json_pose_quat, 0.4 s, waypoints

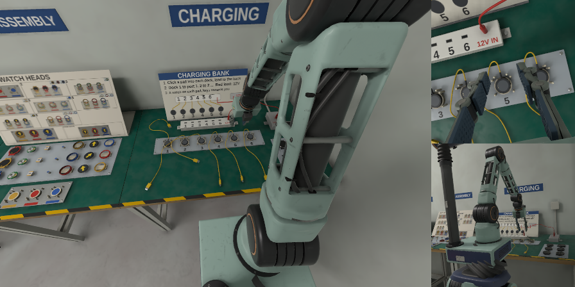R 518 -41 114, 38 1 -92, 2 -100 0, 48. Base. Camera -6 127 650, 60 -7 -79, -11 -99 0
{"arm": {"position": [0.518, -0.041, 0.114], "rotation": [0.001, -0.981, -0.010, -0.195], "gripper": 0.048}, "base": [0.000, 0.000, 0.000]}

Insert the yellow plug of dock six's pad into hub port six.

{"arm": {"position": [0.425, -0.078, 0.118], "rotation": [-0.013, -0.998, -0.017, 0.050], "gripper": 0.047}}
